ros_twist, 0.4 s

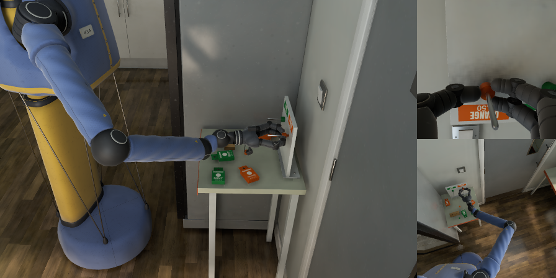R 990 -20 178, 92 38 0, -38 92 0, 12, tips 0 -19 158, 15 15 160, -15 15 160. Base. Camera 1073 -1338 1073, -24 78 -58, 95 30 0

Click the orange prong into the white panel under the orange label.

twist: {linear: {x: 0.005, y: 0.005, z: 0.003}, angular: {x: 0.00, y: 0.00, z: 0.00}}
gripper: {position: 0.000}
thumb: {thumb_x: 0.000, thumb_y: 0.000, thumb_z: 0.000}
index: {index_x: 0.000, index_y: 0.000, index_z: 0.000}
middle: {middle_x: 0.000, middle_y: 0.000, middle_z: 0.000}
cmd_vel: {linear: {x: 0.000, y: 0.000}, angular: {z: 0.000}}
